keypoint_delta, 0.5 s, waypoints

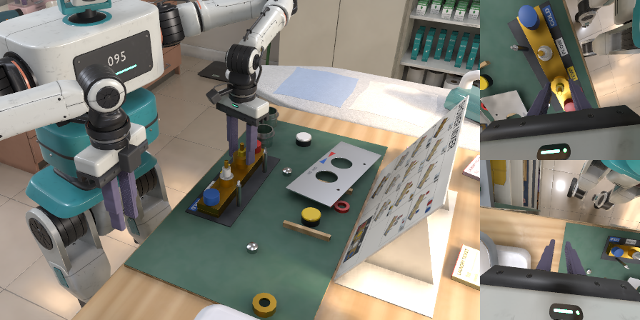R -209 589 659, 0 100 0, 44 0 90, 26. L 7 690 1006, 0 100 0, -75 0 66, 45. Base. Camera 762, 0 57 82, 100 0 0

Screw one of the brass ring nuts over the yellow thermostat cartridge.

R501501499499499501498499501 L500502500538499512463499490 B500500500
